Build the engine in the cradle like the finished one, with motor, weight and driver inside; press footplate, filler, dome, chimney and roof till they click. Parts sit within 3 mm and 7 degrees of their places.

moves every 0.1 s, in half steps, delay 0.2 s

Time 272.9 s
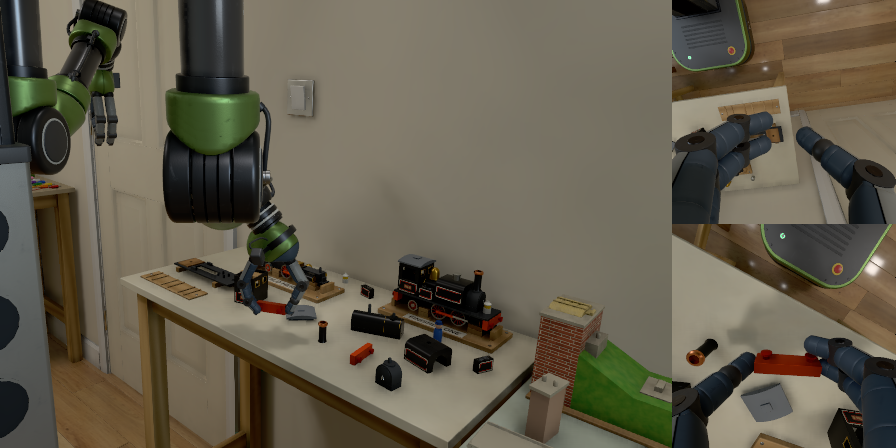C514 R476597479500600500401500515047t500468645i512527646m488536647e469525397 L379532543500600500442500582020t500519646i512482647m488482647e385524457

R499452498i500501500m500491499e500454500 L500452497e499454498
R500444497t500506499i500499500m500490499e500448500 L499444496e500448500
R500444497i500498499m500490498e500448500 L498444497e500448500
R500454497t500507498e500450500 L498454497e499450496
R499472498t500506499m500492499e500466503 L500470497e499466496
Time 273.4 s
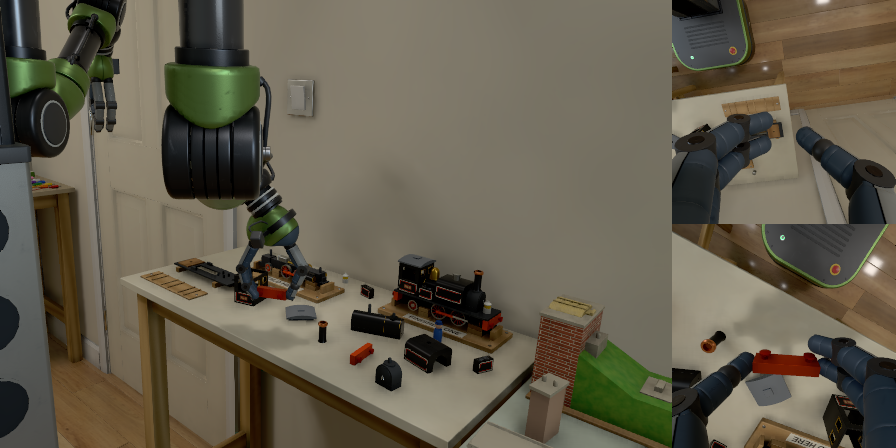C514 R476587479500600500401500515047t500467646i512528646m488535647e469516397 L379522543500600500442500582020t500519646i512482647m488482647e385516458

hold
Rt500506499m500490498 L500496497
hold
hold
R515488528503476498500m500491499
R530478562504452495500
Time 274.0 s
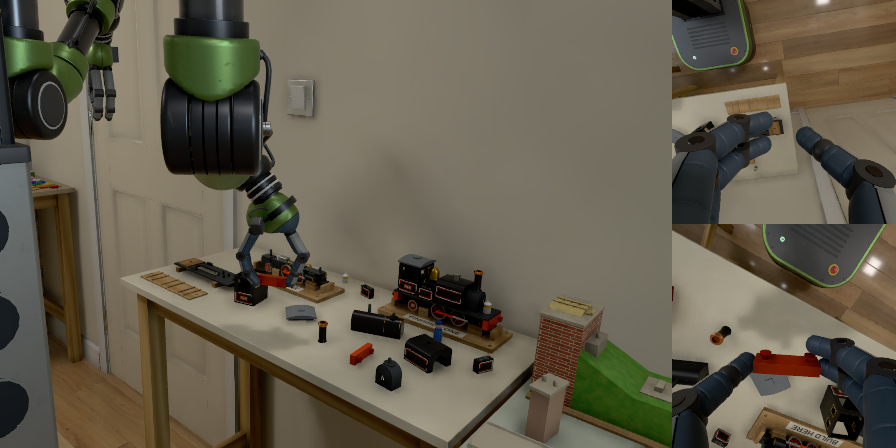C514 R476584479500600500401500515046t500468645i512527646m488535647e469512397 L379519543500600500442500582020t500519646i512482647m488482647e385511457

R544478592506434491500m500490499
R548486604505430489500
R551494609506428488500
R552502613505426486500
R552510610505428486500
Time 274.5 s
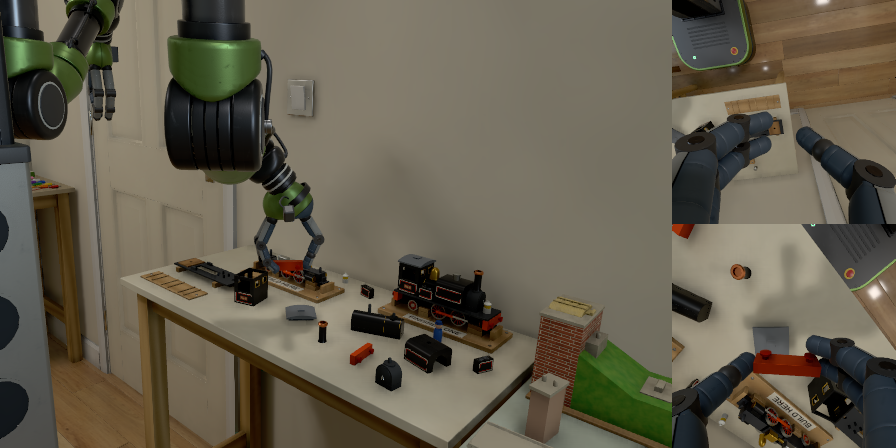C514 R484581495504600503403505476046t500468645i512527646m488535647e469511403 L379519543500600500442500582020t500519646i512482647m488482647e385511457

R551518609504428485500
R551530604502430486500
R547542599502434486500
R540552582502446489500
R529556561501460492500
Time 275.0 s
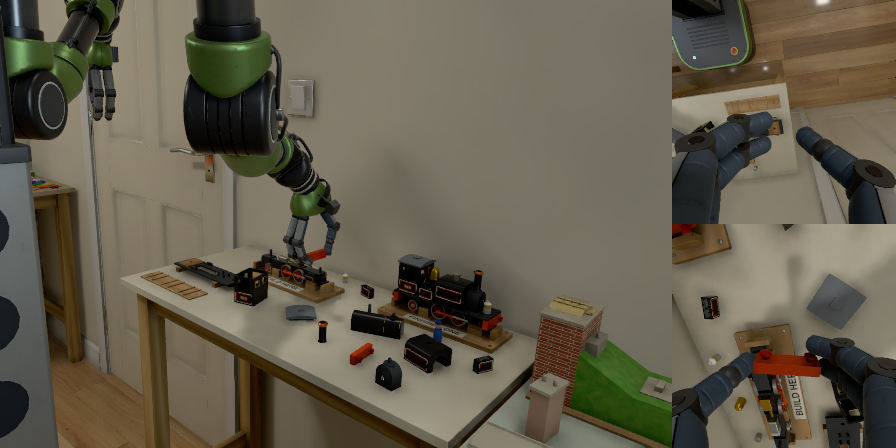C514 R495585519511599508430514429046t500468645i512527646m488535647e470509417 L379519543500600500442500582020t500519646i512482647m488482647e385511457

R515540531502476496500
R505520511
R500504500
hold
hold
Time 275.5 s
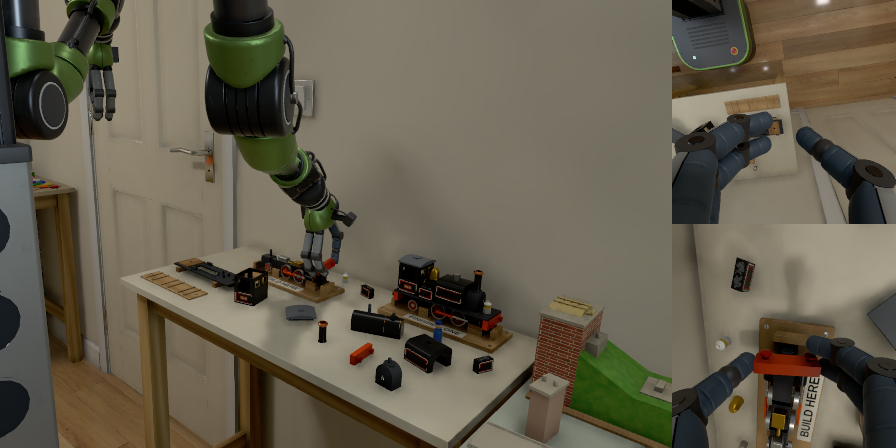C514 R500594530513598512450517415046t500468645i512527646m488535647e474504431 L379519543500600500442500582020t500519646i512482647m488482647e385511457

R500510500502500499500
R500518500
R498518501
R496512501
R496508501
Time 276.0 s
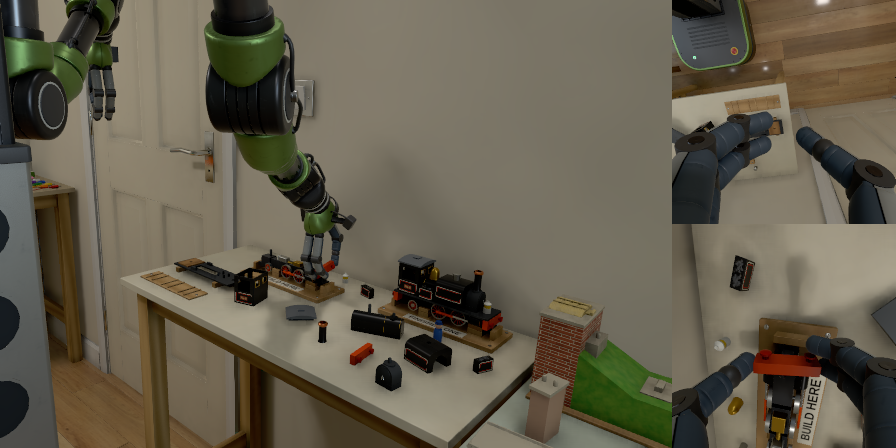C514 R500596530514598512450518415046t500468645i512527646m488535647e474504432 L379519543500600500442500582020t500519646i512482647m488482647e385511457

R497508500
R501504502
R504502502498500501500
R505500504490500507500
R505502504483500515500
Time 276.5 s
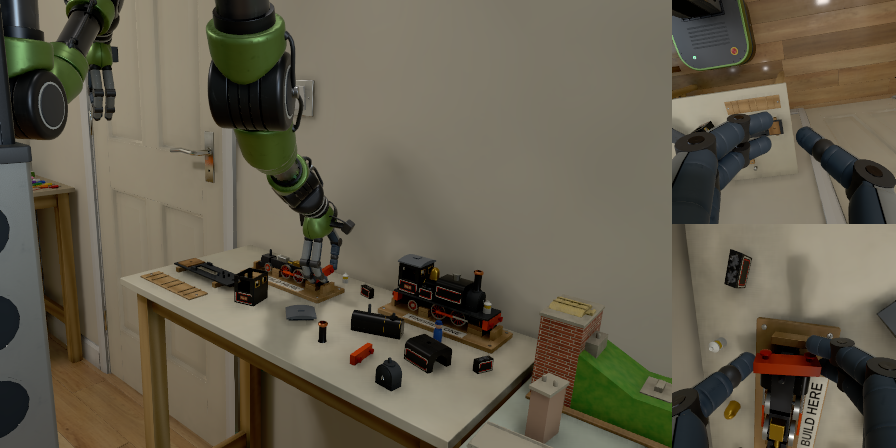C514 R500598531514598512450518415046t500468645i512527646m488535647e474502435 L379519543500600500442500582020t500519646i512482647m488482647e385511457

R506500505478500521500
R507502503476500522500
R503502500483500515500
R502502499t500504499m500491498
hold
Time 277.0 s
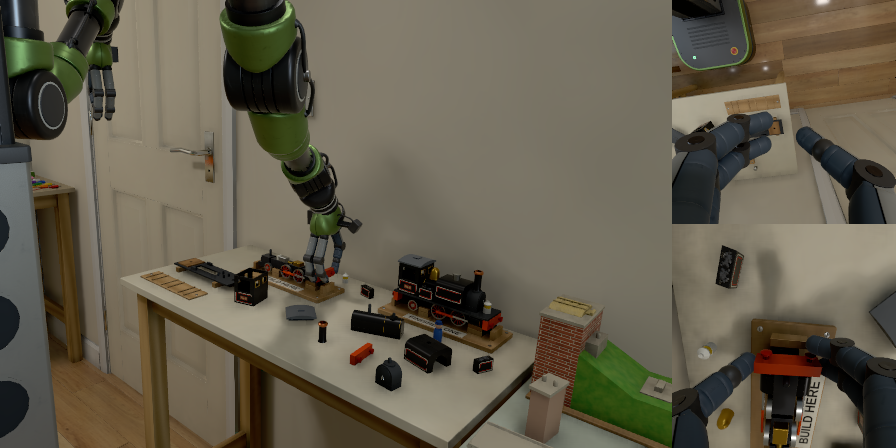C514 R501599532501600498449499414046t500468645i512527646m488536647e478496446 L379519543500600500442500582020t500519646i512482647m488482647e385511457

Ri500501500
Rt500505499i500499500m500488498
Rt500508499i500498500m500487498
Rt500510499i500496500m500486498
R500500497
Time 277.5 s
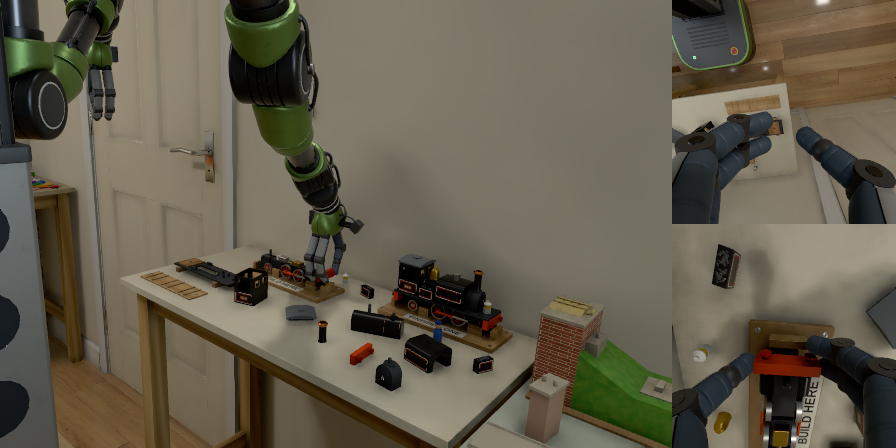C514 R501599532501600497449498414046t500468645i512527646m488535647e479495447 L379519543500600500442500582020t500519646i512482647m488482647e385511457

R500504497t500508499i500499500m500489498
R501508494t500504499i500501500m500492499
Rt500501500i500501500m500497500
Rt500499500i500501500m500501500
R500498497t500498500i500503500m500502500
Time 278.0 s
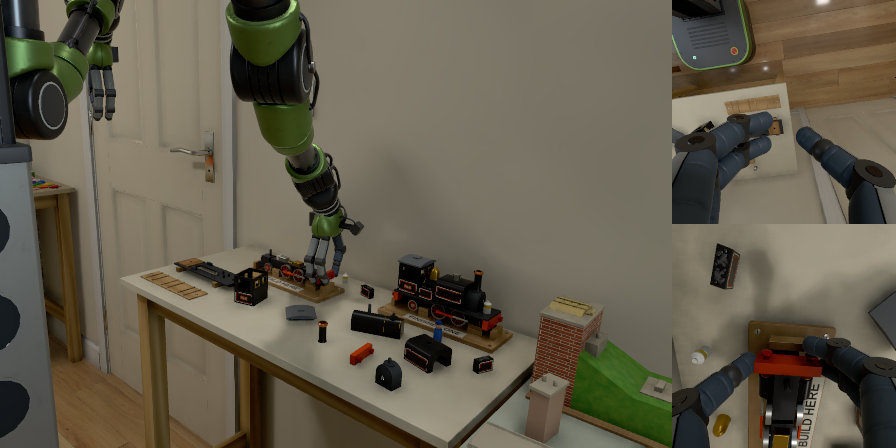C514 R501600531501600497449498414045t500468646i512525646m488536647e479494448 L379519543500600500442500582020t500519646i512482647m488482647e385511457

R500494497t500497500i500504500m500503500
R503478493498508501500t500496500i500505500m500504500
R502460486496522501500t500493500i500512501m500506500
R505458469494544499500m500503500
R507466455494564499500t500496500m500499500
R512478445495578496500i500504500
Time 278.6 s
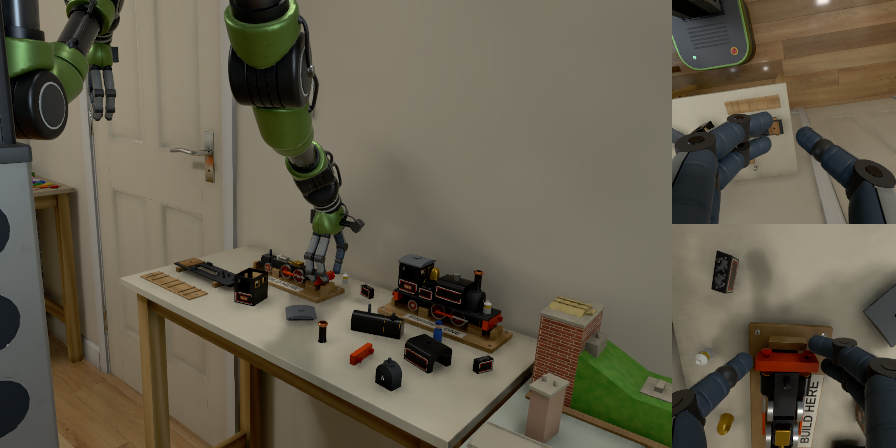C514 R501596530500600495442496419058t500462646i512533646m488542647e478498443 L379519543500600500442500582020t500519646i512482647m488482647e385511457

R512484442498582494500
R513488439500584493500
R513492436503584493500i500501500
R514494438504582492500
R513496436507582493500
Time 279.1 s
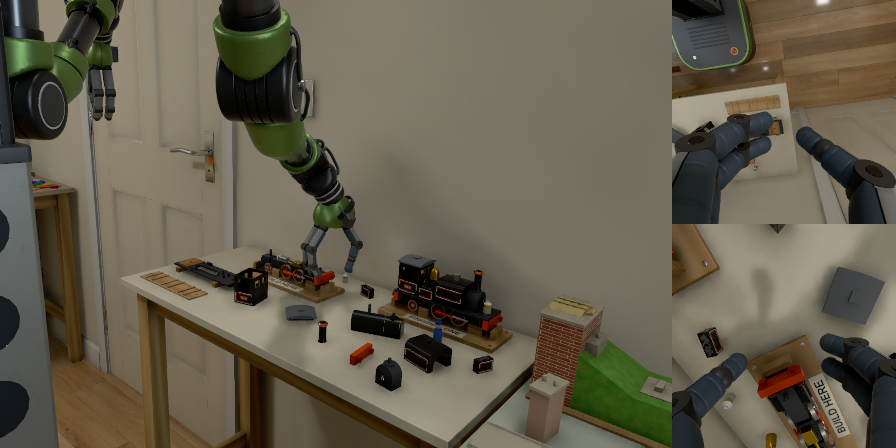C514 R504592518499600494406497465063t500459646i512539647m488540647e475502436 L379519543500600500442500582020t500519646i512482647m488482647e385511457

R513496436507582493500
R513498436509582491500
R513500436509582491500
R514502433510582490500
R514500433510582490500
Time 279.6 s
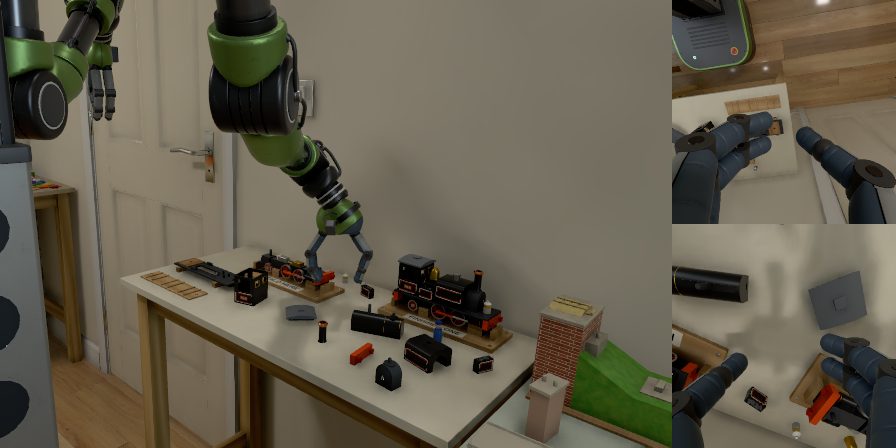C514 R507591505503600499404503527063t500459646i512539647m488540647e475505430 L379519543500600500442500582020t500519646i512482647m488482647e385511457

R515502432510582490500
R514502433510582490500
R515504432509582489500
R515504432509582489500
R515506432509582489500
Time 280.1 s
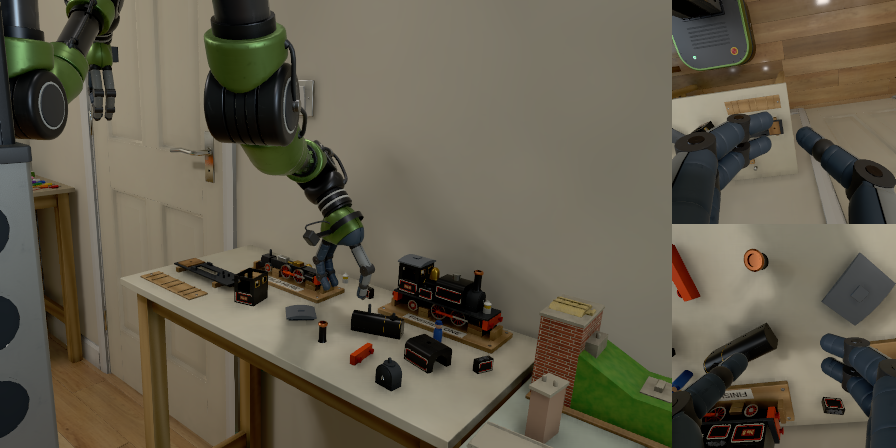C514 R510592491511599503439504579063t500459646i512539647m488540647e476507423 L379519543500600500442500582020t500519646i512482647m488482647e385511457

R516508434510582490500
R516510434510582490500
R516512437510582490500
R515516439507584490500
R514518441506584491500
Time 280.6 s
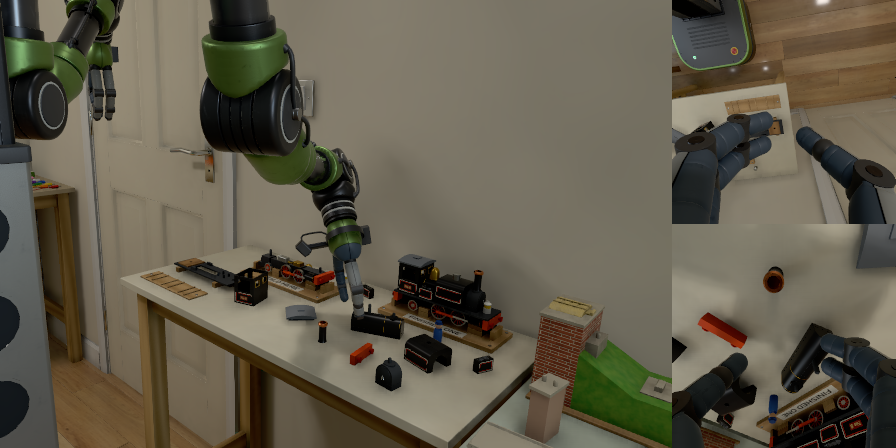C514 R514594476521598501497500600063t500459646i512539647m488540647e476509416 L379519543500600500442500582020t500519646i512482647m488482647e385511457

R512522442504584492500
R508522443501582494500
R506520446498578497500
R503512463496554498500
R502506482497528500500
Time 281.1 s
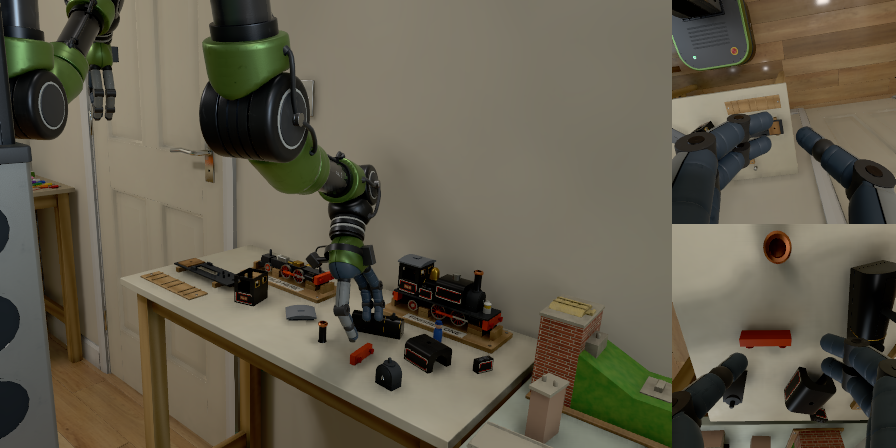C514 R516598465525597491552495585063t500459646i512539647m488540647e478510413 L379519543500600500442500582020t500519646i512482647m488482647e385511457

hold
hold
hold
R499518498502498499500
R499534498
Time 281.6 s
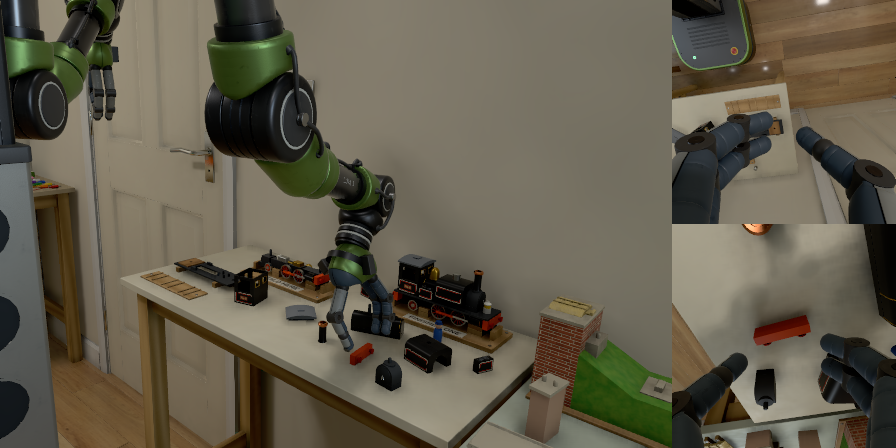C514 R517600460522596483571496570063t500459646i512539647m488540647e479509413 L379519543500600500442500582020t500519646i512482647m488482647e385511457

R499542498
R500536500t500504500i500496500m500496500
R500524500t500505500i500495500m500495500
R499512498t500505500i500495500m500495500
Rt500505500i500495500m500495500
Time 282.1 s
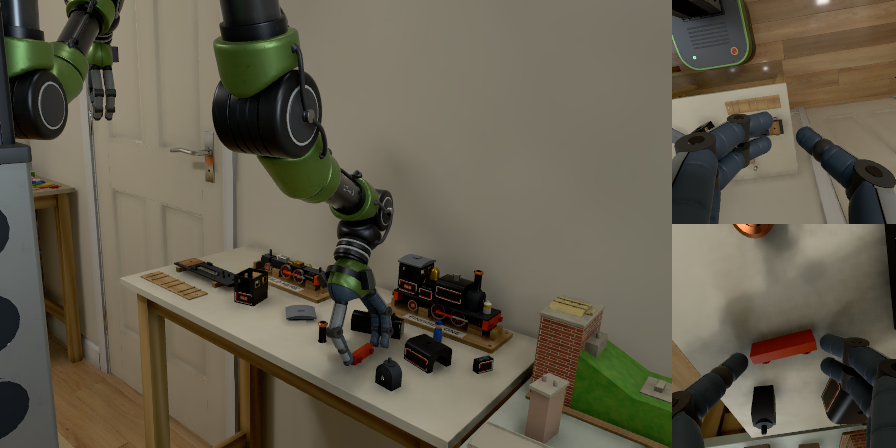C514 R517607460523596484570495571058t500462646i512537647m488537647e481508416 L379519543500600500442500582020t500519646i512482647m488482647e385511457

R499500498t500502500i500499500m500499500
R500490500t500505499i500496499m500496499
R500476500t500511498i500492499m500492499
R499462498t500516496i500487497m500488497
R499458498t500514497i500487498
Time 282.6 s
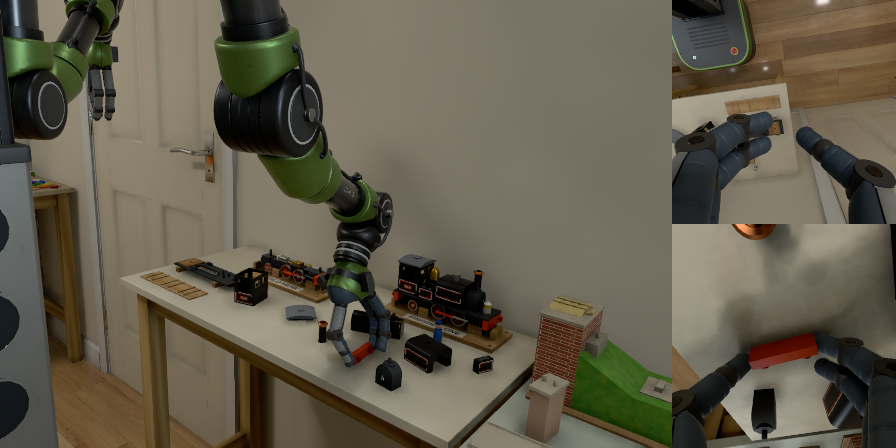C514 R517606460522596484570495571050t500466645i512534646m488532646e481509416 L379519543500600500442500582020t500519646i512482647m488482647e385511457

R499468496t500514497i500483497m500492498
Rt500511498i500485498m500497500
Rt500508499i500486498m500500501
Rt500505499i500487498m500503501
Rt500503500i500489498m500505501
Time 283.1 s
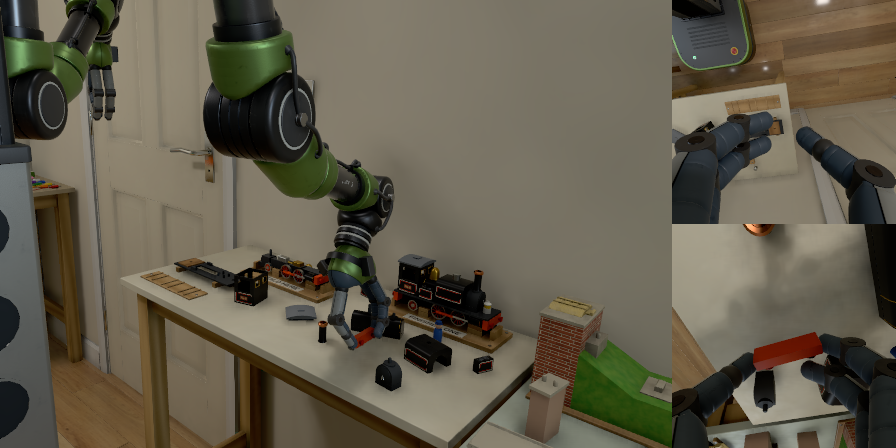C514 R517600460523596484570495571042t500469644i512536647m488521645e479510412 L379519543500600500442500582020t500519646i512482647m488482647e385511457

R500494503502496499500t500501500i500491499m500506501
R496466518515480494500i500492499
R492432533531460488500t500503500i500489499m500502501
R484402543538444485500t500507499i500488498m500498500
R477390546538436485500t500511498i500485497m500495499
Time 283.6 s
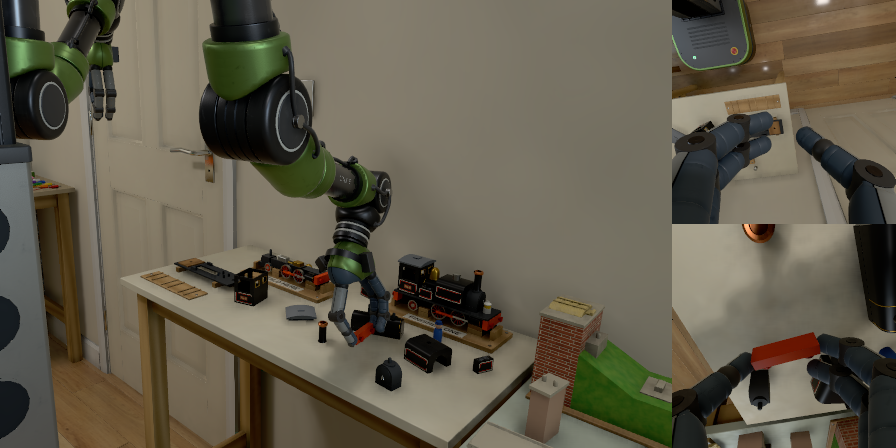C514 R517597462525596490565490575047t500467645i512535647m488527646e478510411 L379519543500600500442500582020t500519646i512482647m488482647e385511457

R469388552532430487500i500487498
R464394556525426490500t500510498i500489498m500498499
R460402564517422493500t500507499i500490498m500501500
R455412572511420495500t500504500i500491499m500503501
R454422583506420495500t500503500i500492499m500504501
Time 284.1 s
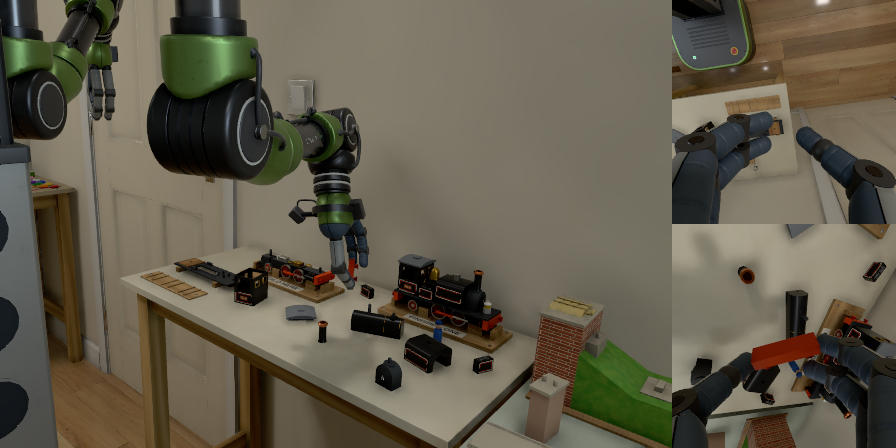C514 R510572476527591531514464592044t500468645i512535647m488524645e469512394 L379519543500600500442500582020t500519646i512482647m488482647e385511457

R451428590502420496500t500503500m500504501
R450436595496420498500i500493499
R449442601492420499500i500491498m500501500
R447450605487420499500t500506499i500490498m500499500
R444456607486420501500t500508498i500489498m500497499
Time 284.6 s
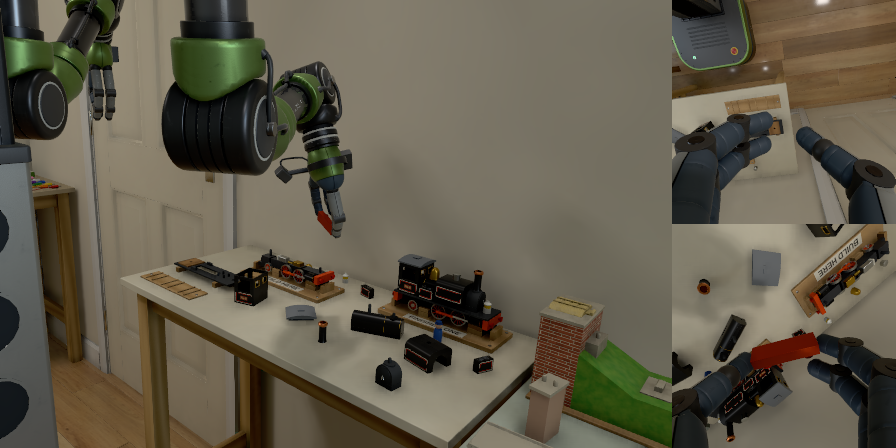C514 R500558494508590542463464585048t500466646i512535647m488528646e470512400 L379519543500600500442500582020t500519646i512482647m488482647e385511457

R444460610484420502500
R444464610484420502500i500490499
R444470610486420501500t500506499i500491499m500500501
R444474610487420502500
R444480610490420503500t500505499m500501500
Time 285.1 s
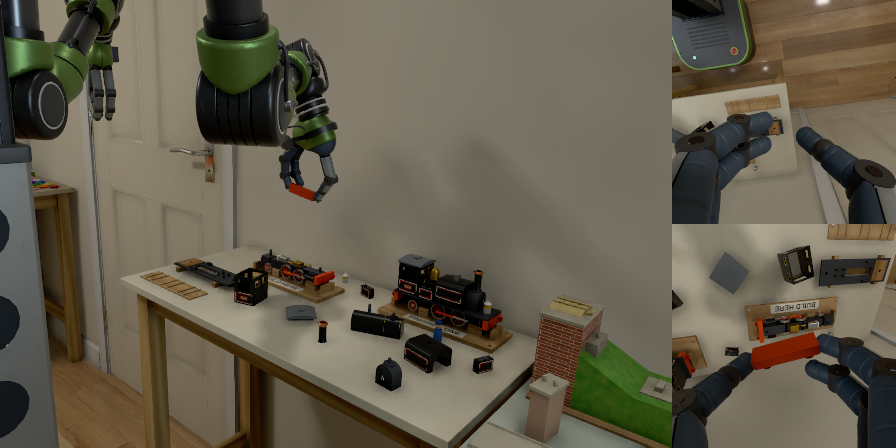C514 R487549519485595529420472552046t500467645i512535647m488525645e473507424 L379519543500600500442500582020t500519646i512482647m488482647e385511457

R445484611492420503500t500504500i500491499m500501500
R445490609498420504500t500503500i500492499m500502500
R445494609502420503500
R447500607509420506500t500505499i500490498m500501500
R447506605513422508500t500506499m500499500
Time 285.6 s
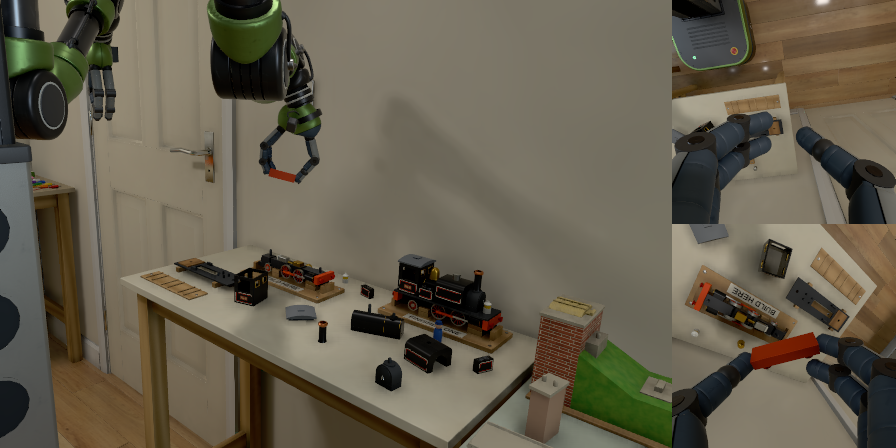C514 R473546546471596506404472492047t500466646i512535647m488527646e471490454 L379519543500600500442500582020t500519646i512482647m488482647e385511457

R453512596520426510500t500507499i500489498
R460514581521434512500m500498500
R475510550519456509500i500491499
R489504523511480505500
Rt500505499i500492499m500501500
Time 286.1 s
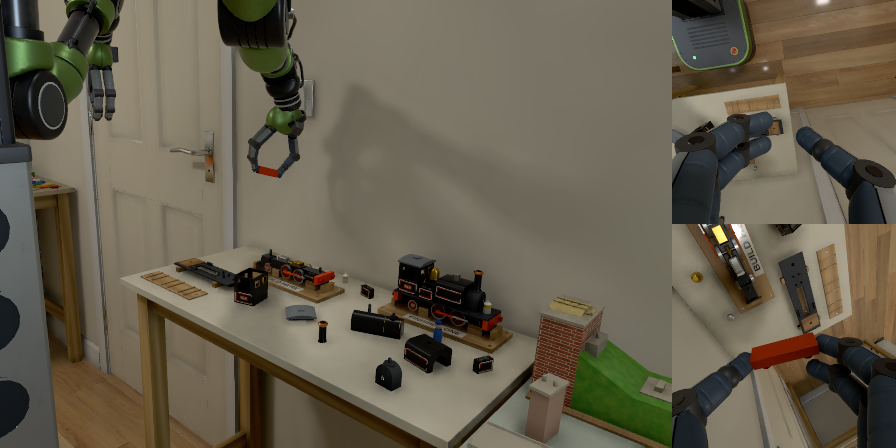C514 R463548566464593499424470442046t500467645i512534647m488526646e470472471 L379519543500600500442500582020t500519646i512482647m488482647e385511457

Rt500504500i500492499m500502500
Rt500503500i500493499m500503500
Ri500494499
R500498497i500492498
R500500497t500507499i500490498m500499500 L500502497
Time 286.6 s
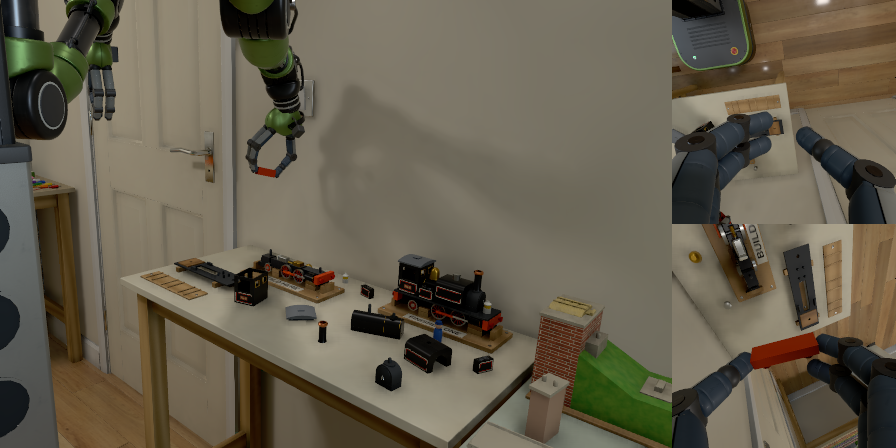C514 R463549567463593500426470440048t500466646i512535647m488528646e470471472 L379519543500600500442500582020t500519646i512482647m488482647e385511457

R500508497t500509498i500489498m500497499e501508502 L500510497e500512503
R501520494t500510498i500489498m500496499e501522502 L500522497e500524503
R501534494t500509498e501538502 L499534496e500538503
R500546497t500507498i500490498m500499500e501540504 L500546497e500546500
R500558497t500506499i500491499m500501501e500540507 L500558497e499550496
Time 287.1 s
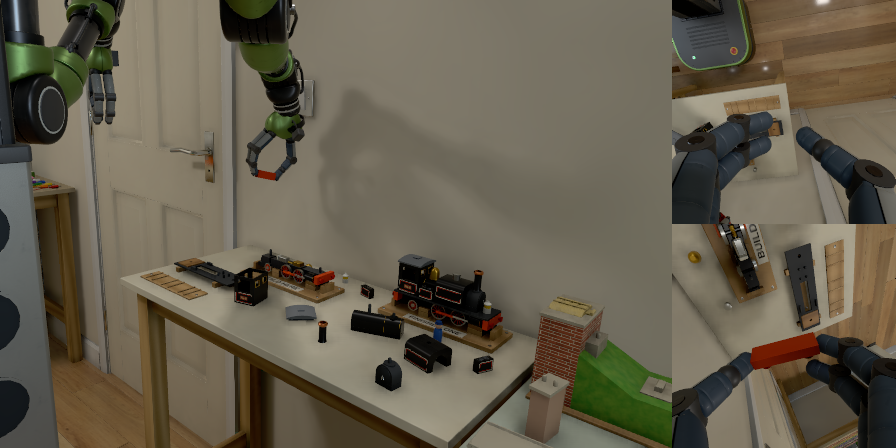C514 R463552567463593500426470440046t500467645i512534647m488525645e470475472 L379522543500600500442500582020t500519646i512482647m488482647e385515457

R500560497t500504500i500491499m500502501e500540507 L500560497e499550496
R500554497e501544504 L500556497e499550496
R499550496i500491499e500546503 L499550496e500550500
R499548496t500505499e500546503 L499550496e500550500
R499546496e501548502 L499546496e500550503
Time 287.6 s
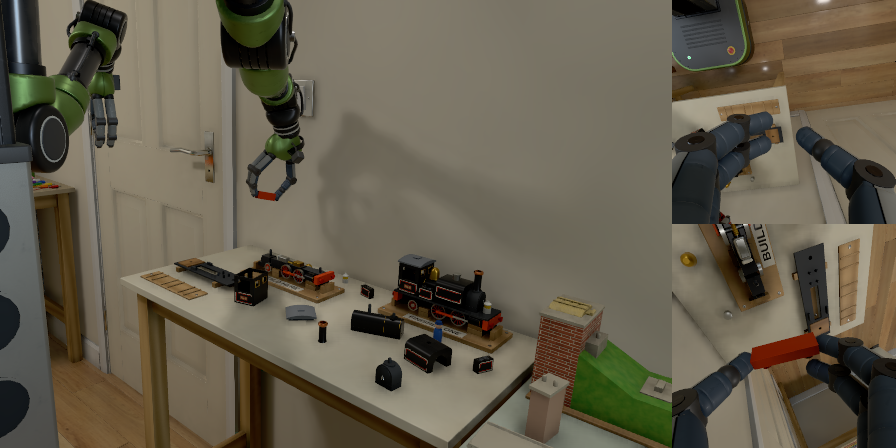C514 R463565567463593500426470440047t500466646i512534647m488526646e470485472 L379535543500600500442500582020t500519646i512482647m488482647e385526456

R500546497t500505499i500493499m500501500e501548502 L500548497e500550503
R500548497t500504499e501548502 L500548497e500552503
R502550496e501548502 L500550497e500552503
R502548496i500492499e501548502 L500548497e500552503
R500546497t500506499i500491498e501548502 L500548497e500552503
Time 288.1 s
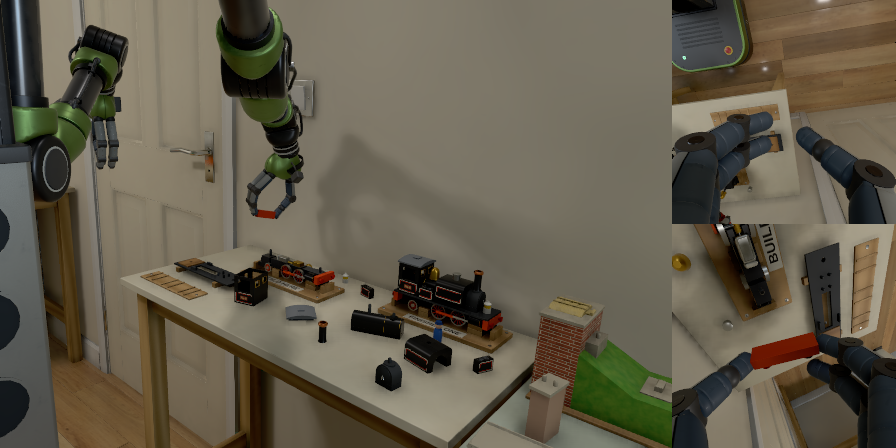C514 R463575567463593500426470440047t500466646i512534647m488527646e470494472 L379545543500600500442500582020t500519646i512482647m488482647e385535456

R499548496t500508499i500489498m500498499e501550502 L500548497e500552503
R499550496e500548503 L500550497e500552503
R499548496i500489498e501548502 L500548497e500552503
R500546497i500490498m500499500e501548502 L500548497e500552503
R500540497e502552499 L500542497e500552507
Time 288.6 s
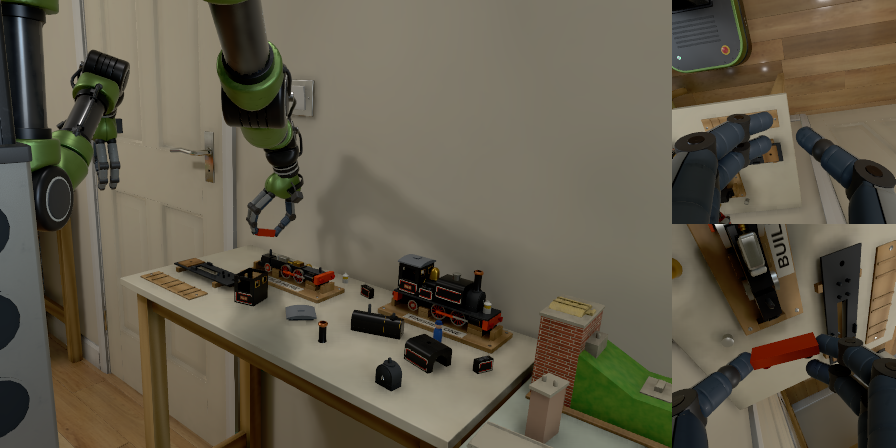C514 R463586567463593500426470440046t500467645i512534647m488526645e470505472 L379556543500600500442500582020t500519646i512482647m488482647e385546456

R500532497t500506499i500491498m500501500e500552497 L500532497e500548510
R499518496t500505499e500536497 L500518497e500532510
Ri500491499
hold
Rt500507499i500489498m500499500
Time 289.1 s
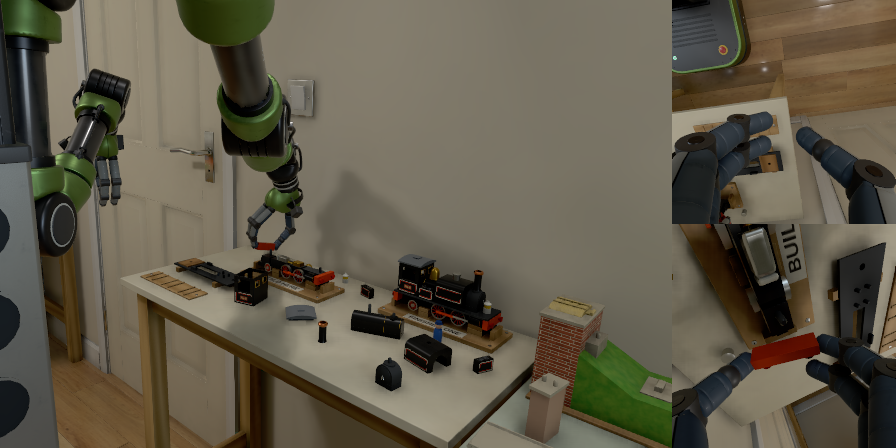C514 R463594567463593500426470440046t500467645i512535646m488526645e470517472 L379564543500600500442500582020t500519646i512482647m488482647e385557457

Rt500508499i500487498m500498500
Rt500509499
Rt500508499i500488498
R500504497502500499500t500507499i500490498
R498514494505502496500t500505499i500491499m500502501
R499518491506502495500t500503500i500492499m500503501
R500514490i500493499m500504501
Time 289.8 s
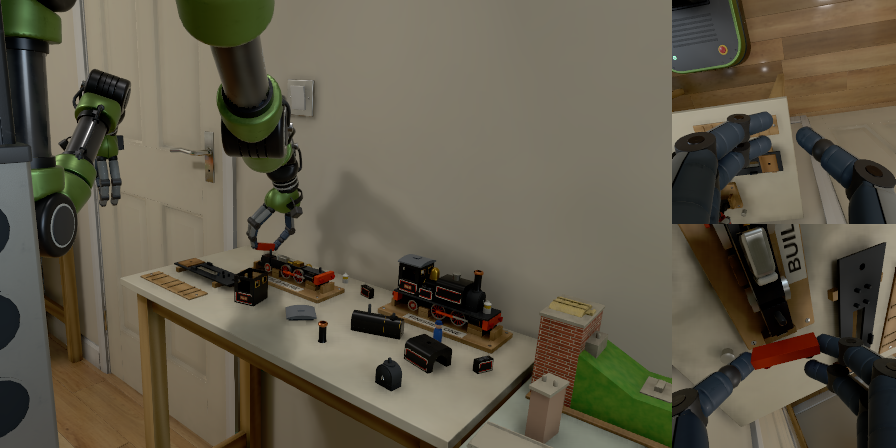C514 R463594567463593500426471440045t500467646i512535647m488525645e469518471 L379564543500600500442500582020t500519646i512482647m488482647e385557457

R503508493t500502499
R504506495t500503499i500494499
R501506494t500504499i500492499
R499504491t500507499i500489498m500497499
R495502489506502495500t500512498i500486498m500494499
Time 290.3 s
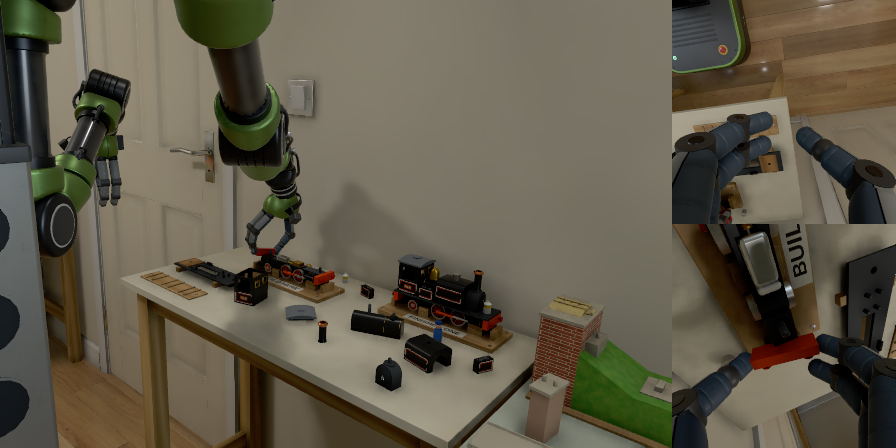C514 R463597566465594503425474440048t500466645i512535647m488528646e469520469 L379564543500600500442500582020t500519646i512482647m488482647e385557457

R495500489513500488500t500513497i500485497m500493498
R495500489522500482500i500486497m500496499
R494500492525500480500t500508499i500489498m500501500
R495502494522500482500t500505500i500490499m500503501
Rt500503500i500491499m500504501
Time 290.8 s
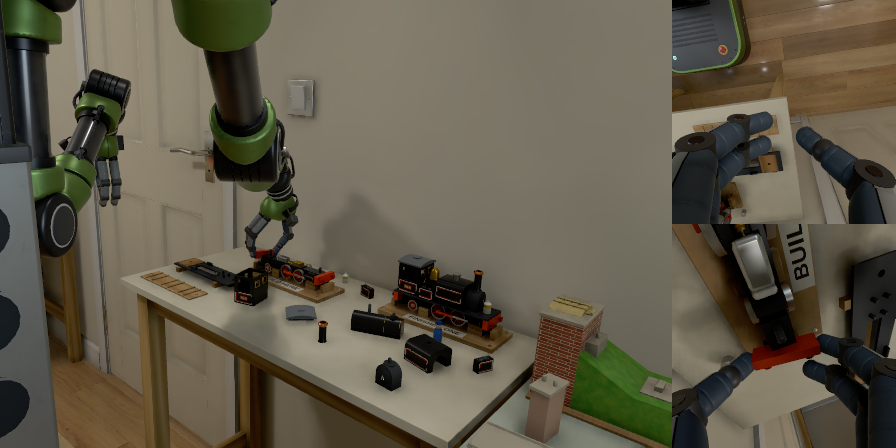C514 R462598565471595509423482438043t500468645i512535647m488523645e467527463 L379564543500600500442500582020t500519646i512482647m488482647e385557457

R500502497t500503500i500492499m500504501
Rt500502500i500493499m500504501
Ri500494499
hold
Rt500504499i500492499
